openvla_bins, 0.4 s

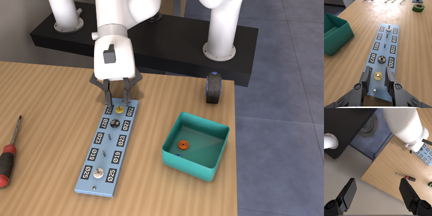R -288 -365 640, 5 66 75, 47 65 -60, 89. L -113 -27 707, 9 99 -7, -100 9 -4, 34. Camera 565, -3 -65 -76

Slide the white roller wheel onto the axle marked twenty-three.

128 128 128 128 128 128 255 124 136 103 127 128 129 97
